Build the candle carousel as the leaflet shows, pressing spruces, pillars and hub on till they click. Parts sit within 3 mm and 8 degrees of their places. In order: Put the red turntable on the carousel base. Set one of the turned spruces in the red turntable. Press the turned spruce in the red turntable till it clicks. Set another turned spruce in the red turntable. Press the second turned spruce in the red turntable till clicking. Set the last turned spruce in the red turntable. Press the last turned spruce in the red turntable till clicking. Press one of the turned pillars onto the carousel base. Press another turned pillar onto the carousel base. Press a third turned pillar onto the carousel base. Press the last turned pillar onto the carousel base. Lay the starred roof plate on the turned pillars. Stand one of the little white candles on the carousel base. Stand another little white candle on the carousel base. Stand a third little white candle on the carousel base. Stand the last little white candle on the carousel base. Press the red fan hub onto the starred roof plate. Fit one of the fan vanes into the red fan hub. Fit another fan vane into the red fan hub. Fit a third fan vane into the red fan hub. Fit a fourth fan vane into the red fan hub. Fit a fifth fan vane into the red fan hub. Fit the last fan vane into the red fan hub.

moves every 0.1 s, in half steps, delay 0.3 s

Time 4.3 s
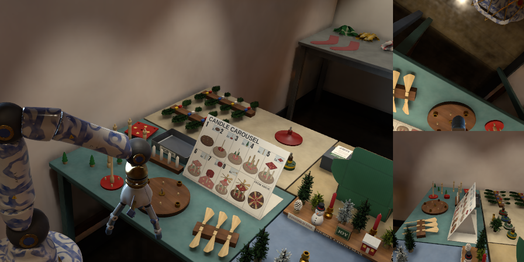C531 R479728490499600500415499553142t500418647i571541647m429541647e405638470

hold
R499496503t500506500i495497500m505497500
R498490508t500512500i490494500m510494500
R494486522t500511500i490494500m510494500
R488484539500502500500t500509499i491495499m509495499
R481488559500504500500t500506500i491495500m509495500
R476492578500506500500t500505500i490495500m510495500
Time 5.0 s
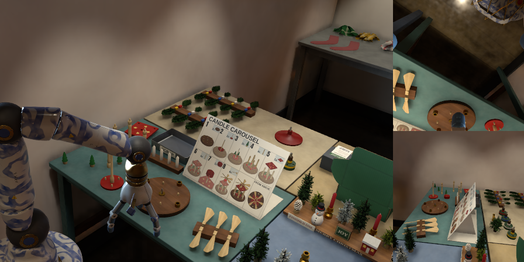C531 R479726491499600500415499553129t500427647i563536647m437536647e404638470

R472496595500508500500t500506500i490494500m510494500
R469500603503512501500t500507500i490494500m510494500
R469506603503512501500t500508500i490494500m510494500
R470508600503512501500t500508500i490494500m510494500
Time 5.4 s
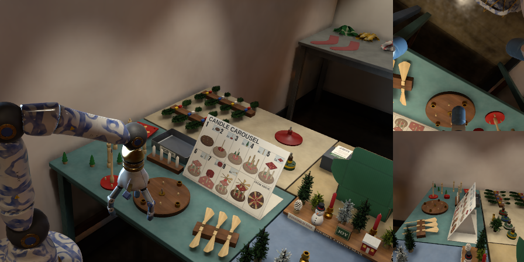C531 R475724503499600499417500556109t500435647i553531647m447531647e404638471

R470508600503514501500t500508500i490494500m510494500
R469510603502514499500t500508500i490494500m510494500
R470512605500512500500t500508500i489494500m511494500
R471512602501512502500t500511500i491495500m509495500
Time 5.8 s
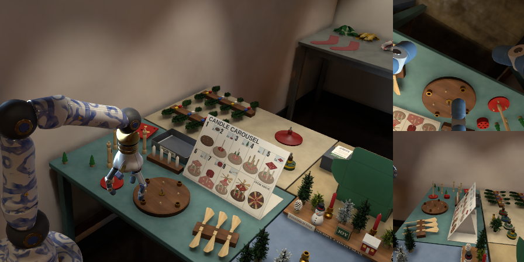C531 R467725528500600499423500564080t500446647i539523647m461523647e409638475

R470514600503512501500t500512500i495497500m505497500
R470516600503512501500t500512500i497498500m503498500
R469516603503512501500t500503499i498499499m502499499
R471518602502514499500t500510497i484491494m516491494
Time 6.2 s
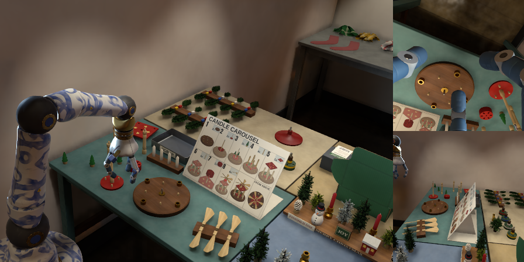C531 R461727548500600498429501570057t500456647i529517647m471517647e418640484

R470518600502514499500t500503500i499500500m501500500
R470520600503512501500t500503501i503502501m497502501
R472520599503512501500t500503500i499499500m501499500
R473522601502512499500t500501500i503502501m497502501
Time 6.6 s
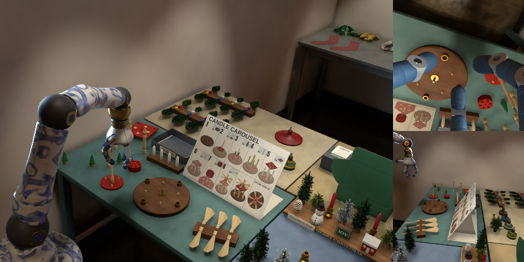C531 R453731573500600498437501578033t500469645i519511644m481511644e426644498

R473524601502512499500
R472526599502514499500
R472528599502512499500
R473530597502510499500i501500500
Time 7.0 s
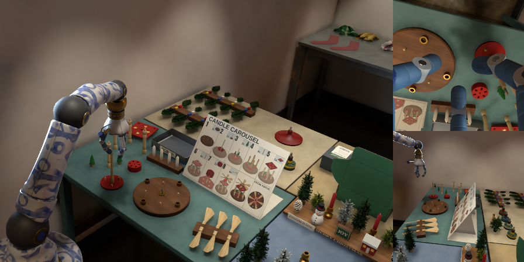C531 R447736595500600498444501583037t500471646i522513646m478513646e430654515

R476532587504508500500m499500500
R481532571
R486526552502502499500
R491524537
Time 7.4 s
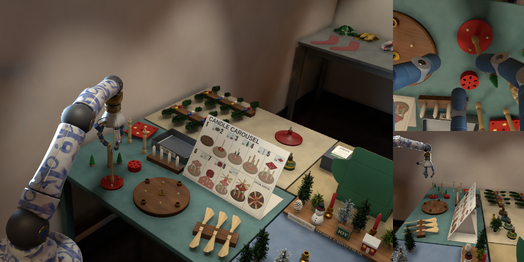C531 R440742616500600498452502588042t500470646i525515647m475515647e429670535

R496520521
R501514509
R500506504
hold
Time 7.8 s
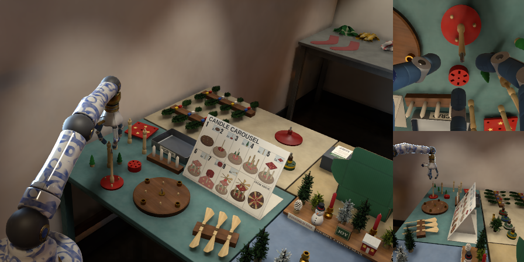C531 R437748626500600499453501588042t500470646i525514647m475515647e426685546

R500500500
hold
Rm501500500
R499506498t500505500i495497500m505497500
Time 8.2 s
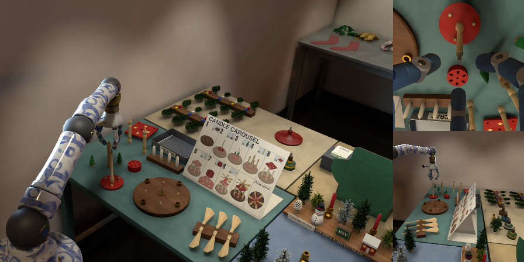C531 R437749627500600499453501588042t500470646i525514647m475515647e426687547

R496516498t500511500i491495500m509495500
R496526498t500501500i497498499m503498499
R496538498501500502500t500508497i488493495m512493495
R497544499t500503500i497498500m503498500
R498542501t500502501
